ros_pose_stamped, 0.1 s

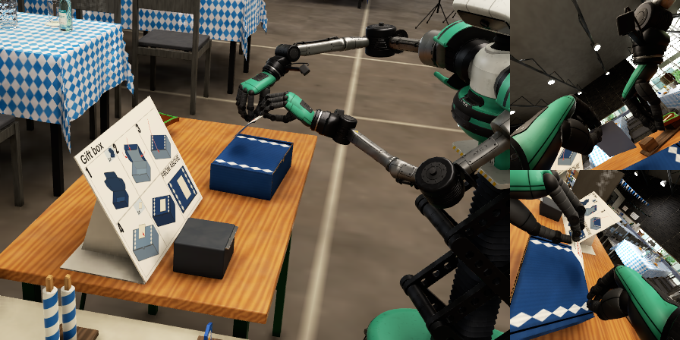R 628 -293 141, 14 9 -99, 85 50 17, 0, tips 15 38 125, 21 51 125, 4 51 126, -12 51 122, -28 53 110. L 611 -176 198, 81 -38 -45, -42 17 -89, 0, tips 17 -40 121, 21 -53 123, 4 -58 124, -12 -56 122, -28 -58 110. Base. Camera 967 1565 811, -18 -90 -40, -98 16 8
right_pose: {position: {x: 0.6283, y: -0.2926, z: 0.1408}, orientation: {x: 0.494, y: 0.865, z: 0.076, w: 0.037}}
right_gripper: {position: 0.0000}
right_thumb: {thumb_x: 0.0154, thumb_y: 0.0383, thumb_z: 0.1246}
right_index: {index_x: 0.0213, index_y: 0.0505, index_z: 0.1253}
right_middle: {middle_x: 0.0043, middle_y: 0.0509, middle_z: 0.1256}
right_ring: {ring_x: -0.0123, ring_y: 0.0507, ring_z: 0.1219}
right_little: {little_x: -0.0278, little_y: 0.0533, little_z: 0.1097}
left_pose: {position: {x: 0.6110, y: -0.1760, z: 0.1979}, orientation: {x: -0.466, y: 0.712, z: -0.446, w: 0.277}}
left_gripper: {position: 0.0003}
left_thumb: {thumb_x: 0.0165, thumb_y: -0.0404, thumb_z: 0.1206}
left_index: {index_x: 0.0208, index_y: -0.0534, index_z: 0.1234}
left_middle: {middle_x: 0.0042, middle_y: -0.0580, middle_z: 0.1236}
left_ring: {ring_x: -0.0124, ring_y: -0.0562, ring_z: 0.1219}
left_little: {little_x: -0.0277, little_y: -0.0581, little_z: 0.1097}
base: {forward: 0.0000, left: 0.0000, turn_left: 0.000}

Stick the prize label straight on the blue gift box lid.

right_pose: {position: {x: 0.6282, y: -0.2923, z: 0.1410}, orientation: {x: 0.494, y: 0.865, z: 0.076, w: 0.037}}
right_thumb: {thumb_x: 0.0154, thumb_y: 0.0422, thumb_z: 0.1245}
right_index: {index_x: 0.0203, index_y: 0.0485, index_z: 0.1243}
right_middle: {middle_x: 0.0043, middle_y: 0.0499, middle_z: 0.1246}
right_ring: {ring_x: -0.0122, ring_y: 0.0504, ring_z: 0.1219}
right_little: {little_x: -0.0277, little_y: 0.0531, little_z: 0.1096}
left_pose: {position: {x: 0.6128, y: -0.1942, z: 0.1935}, orientation: {x: -0.466, y: 0.712, z: -0.446, w: 0.277}}
left_gripper: {position: 0.0170}
left_thumb: {thumb_x: 0.0145, thumb_y: -0.0294, thumb_z: 0.1246}
left_index: {index_x: 0.0208, index_y: -0.0626, index_z: 0.1256}
left_middle: {middle_x: 0.0042, middle_y: -0.0622, middle_z: 0.1259}
left_ring: {ring_x: -0.0124, ring_y: -0.0632, ring_z: 0.1219}
left_little: {little_x: -0.0267, little_y: -0.0631, little_z: 0.1087}
base: {forward: 0.0001, left: -0.0001, turn_left: 0.000}
